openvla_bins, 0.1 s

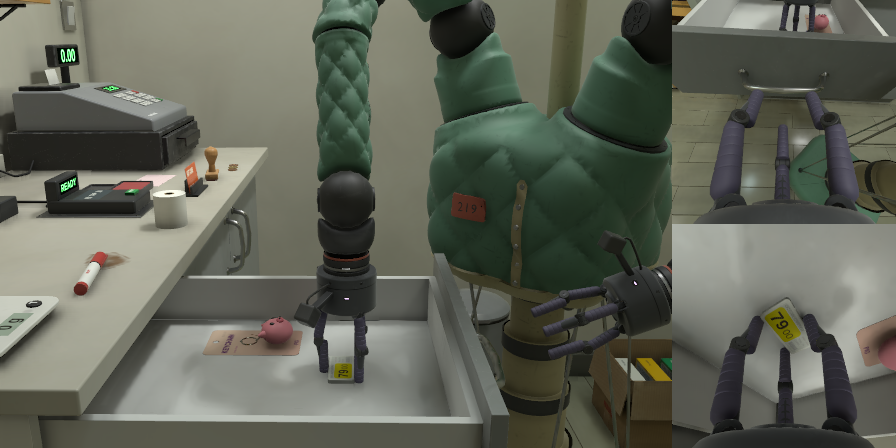R 16 201 942, 1 96 28, -100 0 3, 52. L 289 145 887, -92 36 13, -17 -69 71, 56. Camera 466, -1 -96 -28

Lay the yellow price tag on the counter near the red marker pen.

129 118 125 128 128 128 106 128 128 128 128 128 128 139
